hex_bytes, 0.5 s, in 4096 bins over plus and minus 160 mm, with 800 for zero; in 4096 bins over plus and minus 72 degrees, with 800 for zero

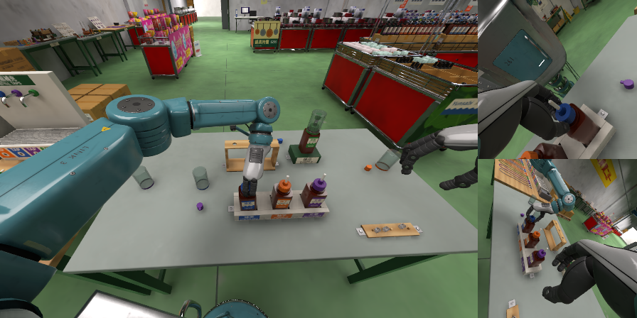R 379 248 205, 0 100 0, -68 0 73, 44, tips 14 17 124, 24 76 125, 6 76 126. L 35 400 285, 1 100 -1, 16 1 99, 21, tips 15 -27 124, 24 -70 127, 5 -56 124. Base. Head 12 45. Camera 1341, 0 70 71, 100 0 0

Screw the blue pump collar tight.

8008008008008008008918008008008008008008008008008008008008008008007C88008AE8068007667F180F6BE809800800800800800
